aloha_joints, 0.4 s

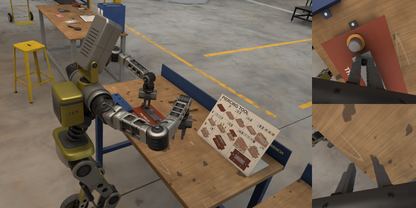R joints 115 77 -108 113 -83 94 -25, 374 -360 192, 0 0 -100, 87 -50 0, 35. L joints 102 18 -107 95 -82 77 127, 439 40 125, 3 3 -100, 80 -60 1, 12. Torso joints 414. Base. Camera -392 -1165 1032, 51 69 -51, 83 -55 10
[1.772, 0.318, -1.869, 1.650, -1.430, 1.343, 2.221, 0.11, 2.006, 1.350, -1.881, 1.976, -1.443, 1.643, -0.432, 0.32, 0.414, 0.000, 0.000, 0.000]

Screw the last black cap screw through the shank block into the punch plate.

[1.748, 0.350, -1.834, 1.680, -1.467, 1.338, 1.333, 0.00, 2.009, 1.349, -1.879, 1.975, -1.441, 1.647, -0.432, 0.32, 0.413, 0.000, 0.000, 0.000]
